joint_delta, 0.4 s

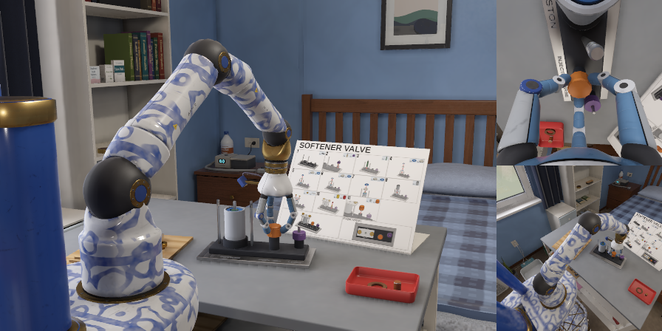R joints 7 46 -2 83 5 52 13, 598 -65 90, 0 5 -100, 91 -40 -2, 31, tips 0 -23 146, 21 12 147, -21 11 146. Torso joints 565. Base. Camera -644 -573 510, 89 42 -19, 42 -91 -2

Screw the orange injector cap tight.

R420508375500616511959486t500516493i477489488m520487489 B500500500
